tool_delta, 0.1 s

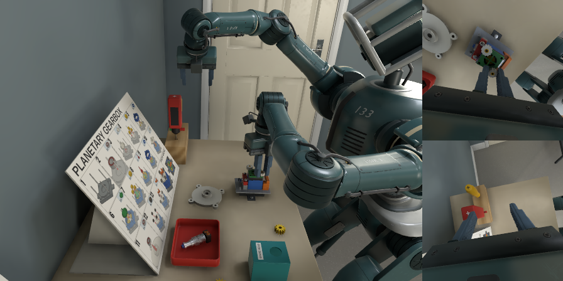R -33 291 942, 1 87 50, 100 -1 1, 70. L 163 495 750, 0 100 -1, 95 0 32, 18. Base. Camera 576, 2 47 88, 100 -3 0

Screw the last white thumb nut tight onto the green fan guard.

R500500500 L499500500500500464515 B500500500
